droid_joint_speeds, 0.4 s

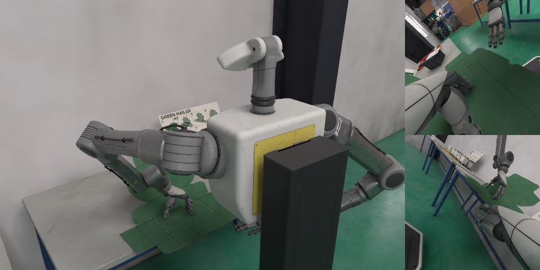R joints -22 54 -55 116 -27 -15 44, 248 -196 751, 13 14 -98, 67 71 19, 40, tips 30 104 101, 28 155 105, 5 166 110, -19 158 104. L joints 78 36 -124 87 -41 12 109, 511 51 825, 0 12 -99, 0 99 12, 98, tips 9 7 134, 25 -108 135, 6 -108 135, -11 -109 131. Torso joints 835. Base. Camera -629 612 1726, 79 -48 -39, -53 -84 -3

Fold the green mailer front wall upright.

[-0.04, -0.43, 0.16, -0.45, -0.13, 0.54, -0.21, 0.62, 0.000, 0.000, 0.000, 0.000, 0.000, 0.000, 0.000, 0.000, 0.000, -0.001, 0.002, -0.005, 0.00, 0.00, 0.00, 0.00, 0.00, 0.00, 0.00, 0.04, 0.000, 0.000, 0.000, 0.000, 0.000, 0.000, -0.001, -0.003, 0.001, 0.000, 0.000, 0.000, 0.000, 0.000, 0.000, 0.000]
